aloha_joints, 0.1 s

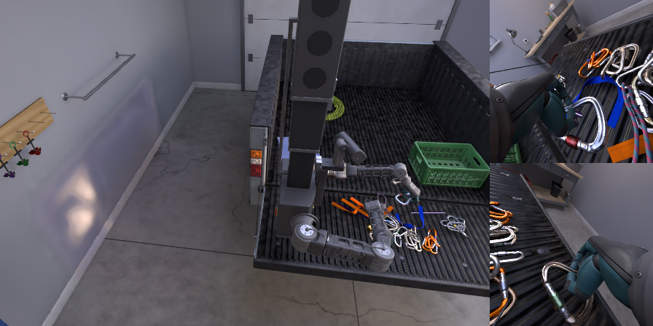R joints 85 11 -99 97 57 -108 140, 498 -8 100, 7 3 -100, 59 -81 2, 0, tips 17 34 106, 19 53 108, 7 45 63, -10 43 56. L joints 51 33 -28 67 56 -67 -27, 714 322 111, 10 6 -99, -83 56 -5, 0, tips 18 -36 105, 19 -55 107, 6 -44 63, -10 -42 56. Torso joints 311. Base. Camera -95 -1114 1517, -11 76 -64, 99 14 -1
[0.882, 0.576, -0.489, 1.172, 0.974, -1.176, -0.479, 0.00, 0.018, -0.036, 0.105, 0.019, -0.055, 0.107, 0.006, -0.044, 0.063, -0.010, -0.042, 0.056, 1.482, 0.199, -1.725, 1.699, 0.989, -1.886, 2.441, 0.00, 0.017, 0.034, 0.106, 0.019, 0.053, 0.108, 0.007, 0.045, 0.063, -0.010, 0.043, 0.056, 0.311, 0.000, 0.000, 0.000]

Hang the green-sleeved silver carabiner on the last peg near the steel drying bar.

[0.824, 0.632, -0.494, 1.435, 0.891, -1.160, -0.381, 0.00, 0.020, -0.051, 0.097, 0.022, -0.040, 0.098, 0.006, -0.044, 0.063, -0.010, -0.041, 0.057, 1.603, 0.315, -1.739, 1.839, 0.990, -1.843, 2.486, 0.00, 0.019, 0.048, 0.098, 0.023, 0.037, 0.096, 0.007, 0.045, 0.063, -0.010, 0.042, 0.056, 0.311, 0.000, 0.000, 0.000]
